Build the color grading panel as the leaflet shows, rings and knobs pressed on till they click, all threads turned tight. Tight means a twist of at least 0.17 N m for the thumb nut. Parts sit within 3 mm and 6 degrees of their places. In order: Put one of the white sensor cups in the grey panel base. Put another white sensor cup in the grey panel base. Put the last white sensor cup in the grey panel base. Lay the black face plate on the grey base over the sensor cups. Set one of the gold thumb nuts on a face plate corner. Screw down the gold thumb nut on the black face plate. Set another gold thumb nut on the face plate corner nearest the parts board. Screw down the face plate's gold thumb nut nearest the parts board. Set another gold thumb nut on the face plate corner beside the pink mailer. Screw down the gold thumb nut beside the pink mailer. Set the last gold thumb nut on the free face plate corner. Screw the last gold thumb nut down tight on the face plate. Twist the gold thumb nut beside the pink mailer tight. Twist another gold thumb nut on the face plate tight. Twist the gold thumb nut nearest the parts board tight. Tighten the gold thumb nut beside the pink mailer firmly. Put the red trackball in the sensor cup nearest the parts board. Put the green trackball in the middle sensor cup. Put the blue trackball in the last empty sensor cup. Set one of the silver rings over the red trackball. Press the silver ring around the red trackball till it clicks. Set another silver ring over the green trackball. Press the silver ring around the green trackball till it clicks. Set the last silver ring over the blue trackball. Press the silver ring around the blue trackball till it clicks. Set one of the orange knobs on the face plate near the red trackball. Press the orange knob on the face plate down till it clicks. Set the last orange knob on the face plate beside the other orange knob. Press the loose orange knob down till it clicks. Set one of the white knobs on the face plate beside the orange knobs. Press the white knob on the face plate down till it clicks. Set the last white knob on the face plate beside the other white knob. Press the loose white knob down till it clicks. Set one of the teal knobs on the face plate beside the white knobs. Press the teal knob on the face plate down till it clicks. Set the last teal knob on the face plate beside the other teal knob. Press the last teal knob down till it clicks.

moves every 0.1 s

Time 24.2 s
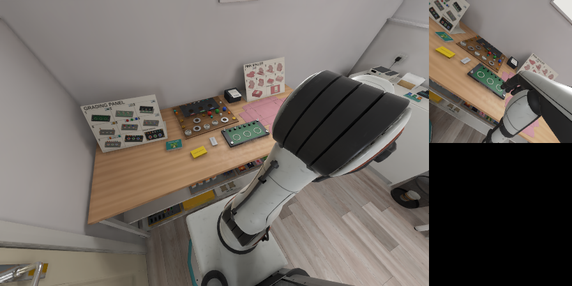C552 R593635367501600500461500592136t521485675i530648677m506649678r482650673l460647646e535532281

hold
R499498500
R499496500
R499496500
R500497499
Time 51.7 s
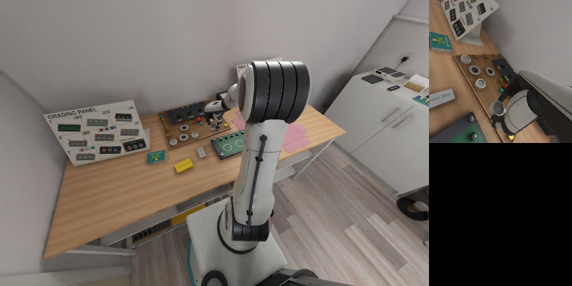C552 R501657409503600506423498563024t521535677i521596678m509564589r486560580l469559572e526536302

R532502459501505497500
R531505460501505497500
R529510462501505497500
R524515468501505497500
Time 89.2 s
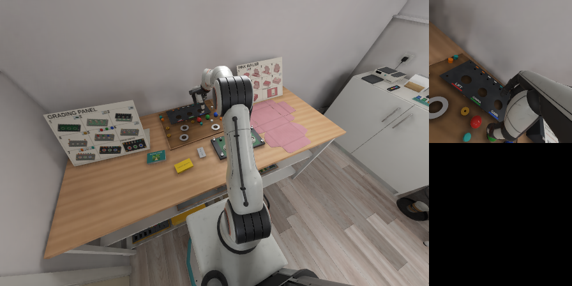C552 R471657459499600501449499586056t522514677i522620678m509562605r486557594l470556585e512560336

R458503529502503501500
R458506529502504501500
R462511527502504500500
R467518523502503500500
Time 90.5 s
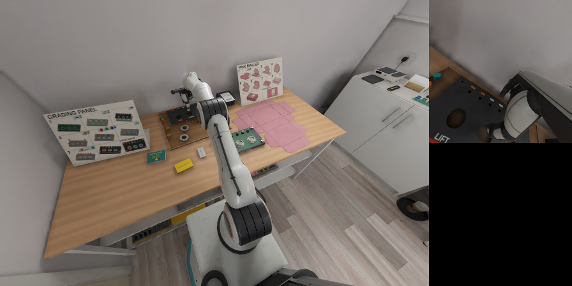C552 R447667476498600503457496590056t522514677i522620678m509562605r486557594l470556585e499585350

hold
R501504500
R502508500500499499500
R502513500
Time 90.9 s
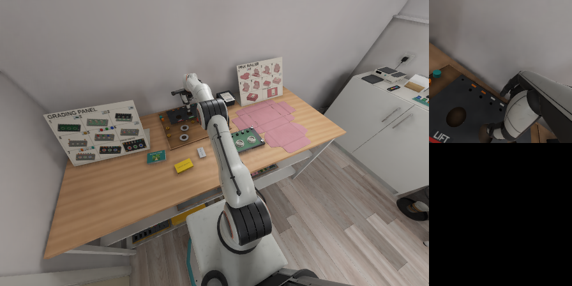C552 R447670476499600503457497590056t522514677i522620678m509562605r486557594l470556585e499587350

R501514500
R501514499
R501511499
R501505499
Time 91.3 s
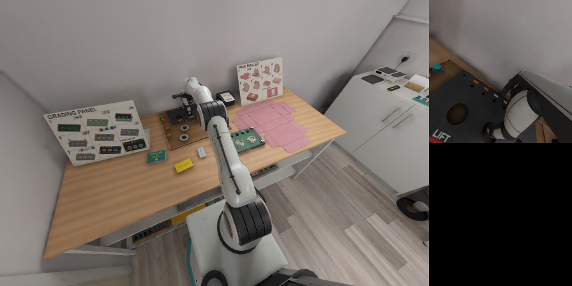C552 R447676476499600503457497590056t522514677i522619678m509562605r486557594l470556585e499589351

hold
hold
Rt500506500i500497501
Rt500508500i500494501
Ri500495500
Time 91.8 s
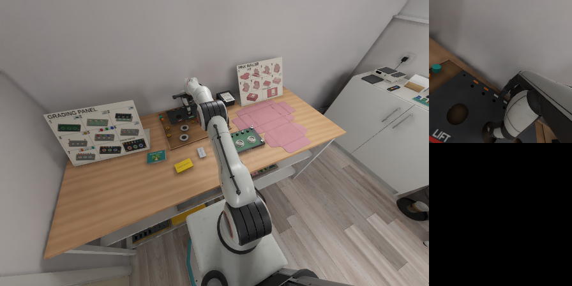C552 R447675477499600504457496590051t522517677i522618678m509562605r486557594l470556585e499589351

Rt500502500i500498500
Rt500508499i500492499m500500497r500500497l500500498
Rt501513499i501486499m500500495r500500496l500500496
Rt501515498i501484499r500500496l501500496
Rt500515498i501483499m500500495r500500496l501501496
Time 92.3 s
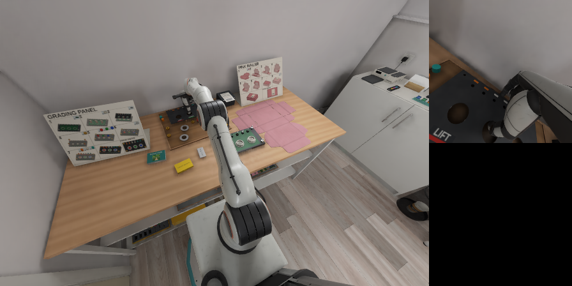C552 R447676477499600504457496590049t522520677i521618678m509562601r486557590l470556581e499589351

Rm500500496r500500496l501501496
Rm500500496r500501496
Rm500500496r500501496l500501497
Rm500500496r500501496l500501497
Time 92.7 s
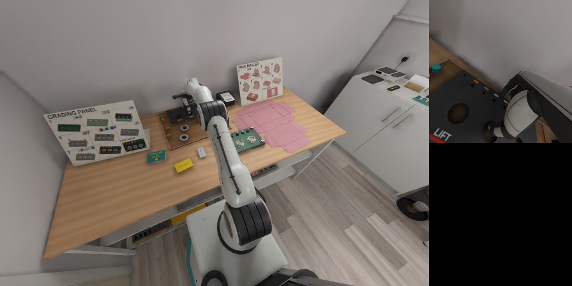C552 R447676477499600504457496590049t521520676i521618678m509562595r486558585l470557577e499589351

Rm500500496r499501496l500501497
Rm500501496l500501497
Rr499502498
Rt501514499m500502498l500501499
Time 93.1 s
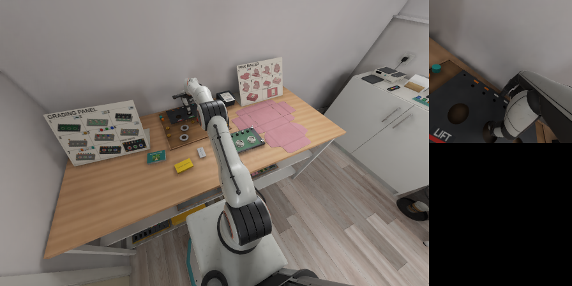C552 R447676477499600504457496590049t521520676i521618678m509563589r486560580l469559573e499589351

hold
Rr500502499
hold
R501500498
R501499499
R501498499
R501493499
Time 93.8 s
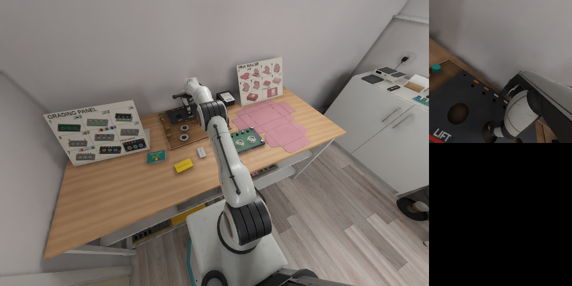C552 R447675477499600504457496590050t521520677i521617678m509564589r486561580l469559573e499589351

R502485498500500500500
R505470497
R510459493
R519455486
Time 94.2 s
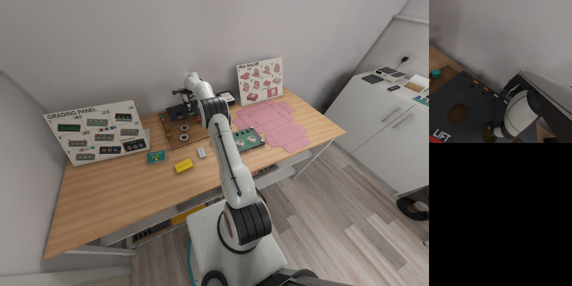C552 R449665475499600504457496590050t521519677i521617678m509564589r486561580l469559573e500582348

R528459480
R537469475499501499500
R543480471
R545490469
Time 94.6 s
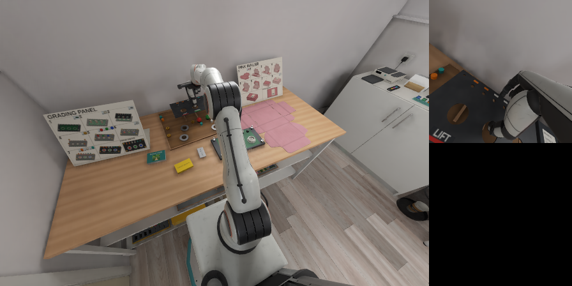C552 R464652466499600505458495590050t521519677i521617678m509564589r486561580l469559573e508563338

R547495468498500500500
R546499468
R546499469498501499500
R545499469
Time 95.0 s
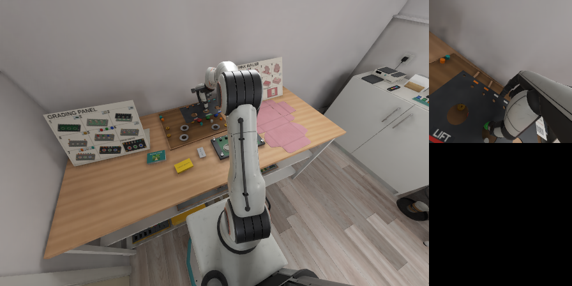C552 R483651452499600504458496591050t521519677i521617678m509564589r486561580l469559573e517550326

R546499468
R546500468
R547499468498501499500
R545499469
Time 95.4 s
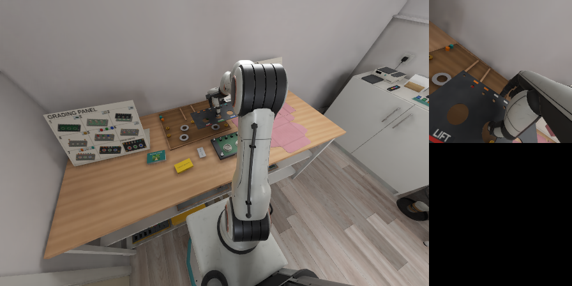C552 R503651439500600504460496591050t521519677i521617678m509564589r486561580l469559573e524542315

R545499469
R546500468498500500500
R546501469497501500500
R546506469
